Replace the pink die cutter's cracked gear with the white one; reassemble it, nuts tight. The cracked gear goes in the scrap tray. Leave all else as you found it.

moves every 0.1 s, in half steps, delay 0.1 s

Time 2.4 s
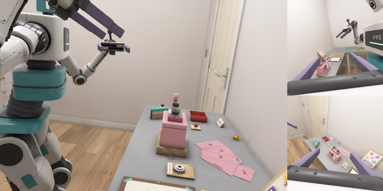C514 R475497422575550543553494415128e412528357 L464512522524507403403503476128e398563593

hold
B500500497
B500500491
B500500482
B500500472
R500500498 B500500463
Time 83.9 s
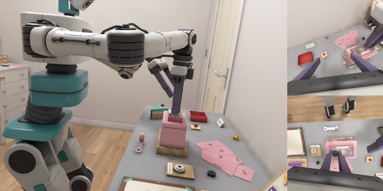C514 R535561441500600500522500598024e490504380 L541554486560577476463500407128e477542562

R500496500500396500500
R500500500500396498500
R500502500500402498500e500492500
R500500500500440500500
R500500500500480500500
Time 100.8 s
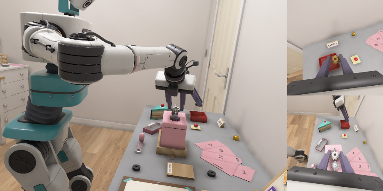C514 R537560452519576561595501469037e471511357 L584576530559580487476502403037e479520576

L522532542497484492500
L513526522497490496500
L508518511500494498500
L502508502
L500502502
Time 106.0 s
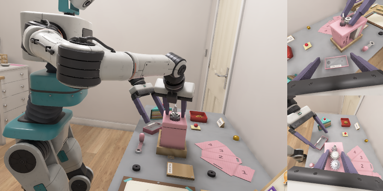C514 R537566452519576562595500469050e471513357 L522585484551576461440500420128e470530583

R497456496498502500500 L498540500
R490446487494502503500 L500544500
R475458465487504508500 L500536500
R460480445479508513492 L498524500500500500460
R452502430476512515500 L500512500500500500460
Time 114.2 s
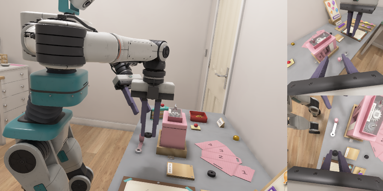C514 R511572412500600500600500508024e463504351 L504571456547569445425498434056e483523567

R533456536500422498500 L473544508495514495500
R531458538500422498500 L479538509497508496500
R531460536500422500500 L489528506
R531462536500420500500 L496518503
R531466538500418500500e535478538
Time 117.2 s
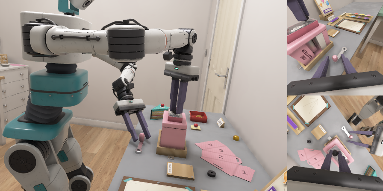C514 R535561441500600500441500581024e491501381 L506594446543566439419499442050e479538562

L502500500500500500460
L500500500500500500460
L500500500500500500460
hold
L500500500500500500468
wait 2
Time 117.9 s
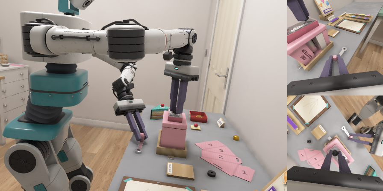C514 R535561441500600500441500581024e491501381 L506594446543566439419499442020e479538562

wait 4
R500506500500544500500
R500506500500590500500
R500506500500606500500e497496496
R500506500500608500500 L502500500
R500506500500608500500
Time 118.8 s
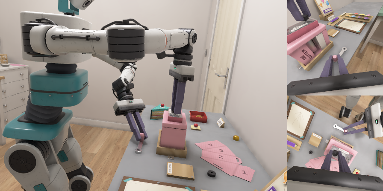C514 R535561441500600500490500600024e490501380 L506594446543566439419499442020e479538562

R500506502500606500500
R500506502500606500500
R500506502500608500500
R500506500500608500500
R500506502500608500500e500496500
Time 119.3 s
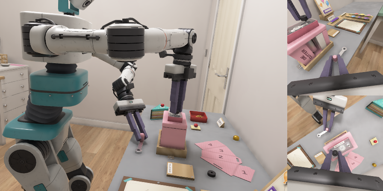C514 R535561441500600500579500561024e490501380 L507594446543566439419499442020e479538562

R500506502500608500500
R500506502500606500500
R500506502500606500500
R500506502500608500500
R500506502500608500500e500492502
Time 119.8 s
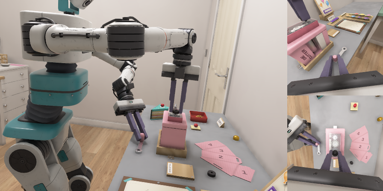C514 R535561441500600500594500465024e490500380 L507594446543566439419499442020e479538562

R500506502500608500500
R500506500500608500500
R500506500500608500500
R500506500500606500500
R500506500500606500500
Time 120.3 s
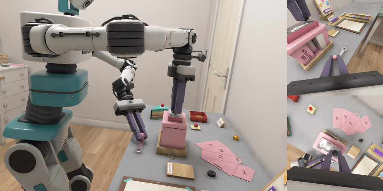C514 R535561441500600500509500400024e490499380 L507594446543566439419499442020e479538562

R500506500500608500500
R500506500500608500500
R500506500500608500500
R500506500500608500500
R500506500500608500500e498492498
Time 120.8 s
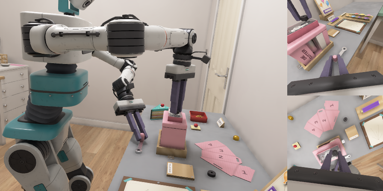C514 R535561441500600500420500440024e490499380 L507594446543566439419499442020e479538562

R500506500500608500500
R500506500500608500500
R500506500500600500510
R500506500500562500509
R500506500500522500500
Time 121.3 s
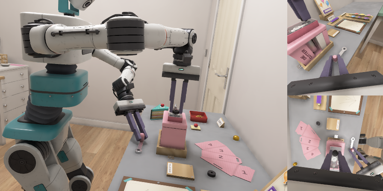C514 R535561441500600500405500530024e490497380 L507594446543566439419499442020e479538562

hold
hold
hold
R500500500500492500500
R500500500500454500500
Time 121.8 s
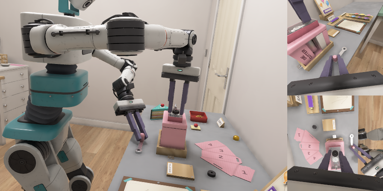C514 R535562440500600500406500534033e490498380 L507594446543566439419499442020e479538562

R500500500500414500500
R500500500500394500500
R500500500500390500500
R500500500500392500500
R500500500500392500500
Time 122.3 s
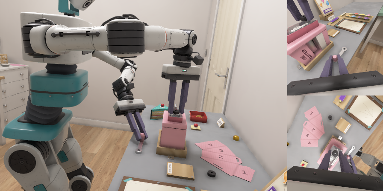C514 R535562440500600500413500450033e490499380 L507594446543566439419499442020e479538562

R500500500500392500500
R500500500502392500500e500494500
R500500502502390500500
R500500500500390498500
R500502500500392500500
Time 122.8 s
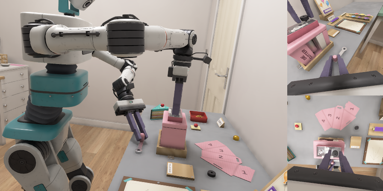C514 R535561441500600500489500401033e490499380 L507594446543566439419499442020e479538562

R500500500500392500500
R500500500500390500500
R500500500500390500500
R500500500500392500500
R500500500500392500500
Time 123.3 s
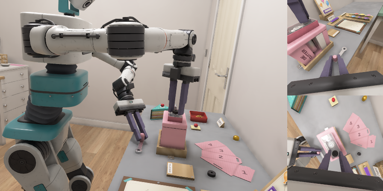C514 R535562441500600500586500449033e490500380 L507594446543566439419499442020e479538562

R500500500500392500500
R500500500500392500500
R500500500500392500500e500496500
R500500500500390500500
R500500500500390500500
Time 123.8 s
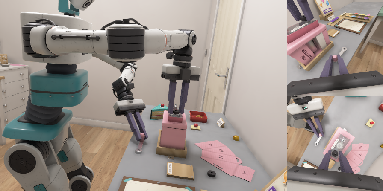C514 R535562441500600500592500539033e490501380 L507594446543566439419499442020e479538562

R500500500500392500500
R500500500500392500500
R500500500500392500500
R500500500500392500500
R500500500500390500500
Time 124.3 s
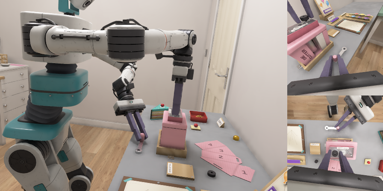C514 R535562441500600500513500599033e490501380 L507594446543566439419499442020e479538562

R500500500500390500500
R500500500500400500500
R500500500500438500500
R500500500500478498500
hold
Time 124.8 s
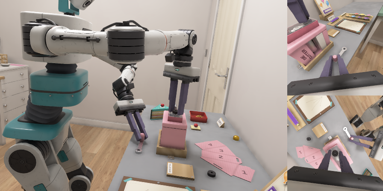C514 R535561441500600500430500572033e490502380 L507594446543566439419499442020e479538562

R500500500500500500467
hold
hold
hold
hold
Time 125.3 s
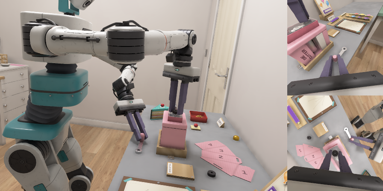C514 R535561441500600500430500571023e490502380 L507594446543566439419499442020e479538562

hold
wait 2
R500500500500546500500e500494500
R500500500500594500500
R500500500500608500500
R500500500500608500500
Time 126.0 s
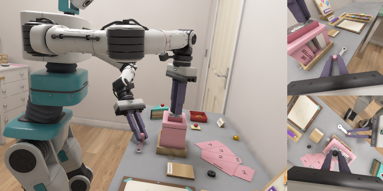C514 R535562441500600500468500595023e490501380 L507594446543566439419499442020e479538562

R500500500500608500500
R500500500500610500500e500492502
R500500500500610500500
R500500500500608500500
R500500502500608500500
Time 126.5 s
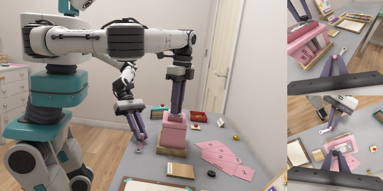C514 R535562440500600500573500568023e490501380 L507594446543566439419499442020e480538562

R500500502500610500500
R500500502502610500500
R500500502502608500500
R500500502500608500500
R500500502500610500500
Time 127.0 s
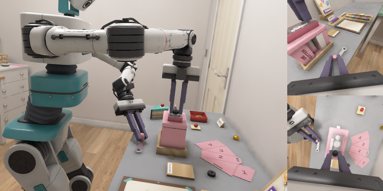C514 R535562440500600500598500482023e490501380 L507594446543566439419499442020e479538562

R500500502502610500500e500490500
R500500502502608500500
R500500502500608500500
R500500502500610500500
R502500502502610500500
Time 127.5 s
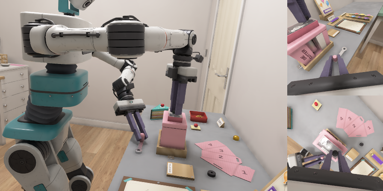C514 R535562441500600500523500403023e490499380 L507594446543566439419499442020e479538562

R502500502500608500500
R502500500500608498500
R502500500500610498500
R502500500500610500500
R502500500500608500500
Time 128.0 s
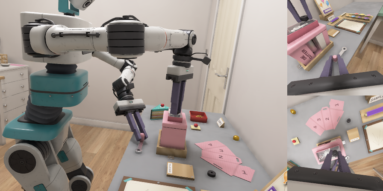C514 R535562441500600500428500431023e490499380 L507594446543566439419499442020e479538562

R500500500500608500500
R500500500500610500500e498488498
R500500500500610500500
R500500500500602500510
R500500500500562500500
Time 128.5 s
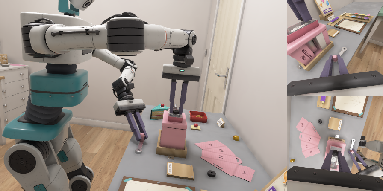C514 R535562441500600500401500516023e490498380 L507594446543566439419499442020e479538562

R500500500500522500500
hold
hold
hold
R500500500500492500500
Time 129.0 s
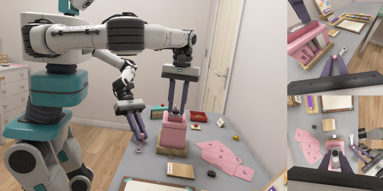C514 R535562441500600500406500535033e490497380 L507594446543566439419499442020e479538562

R500500500500452500500
R500500500500412500500
R500500500500396500500
R500500500500392500500
R500502500500390500500
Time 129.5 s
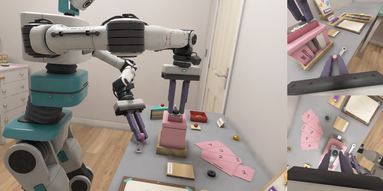C514 R535562441500600500408500460033e490499380 L507594446543566439419499442020e479538562

R500502500500390498500
R500500500500392498500
R500498500500392500500
R500500500500390500500
R500500500500390500500e500496500
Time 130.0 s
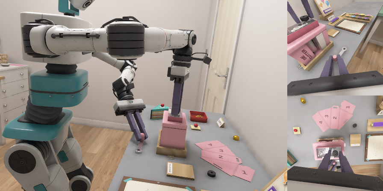C514 R535562441500600500478500402033e490500380 L507594446543566439419499442020e479538562

R500500500500392500500
R500500500500392500500
R500502500500392500500
R500500500500392500500
R500500500500390500500
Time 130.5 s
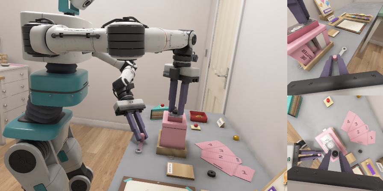C514 R535562441500600500573500432033e490500380 L507594446543566439419499442020e479538562

R500500500500390500500
R500500500500392500500
R500500500500392500500
R500500500500392500500
R500500500500392500500e500498500
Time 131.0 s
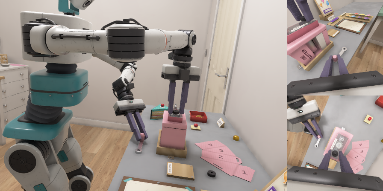C514 R535562441500600500592500538033e490501380 L507594446543566439419499442020e479538562

R500500500500390500500
R500500500500390500500
R500500500500392500500
R500500500500392500500
R500500498500392500500
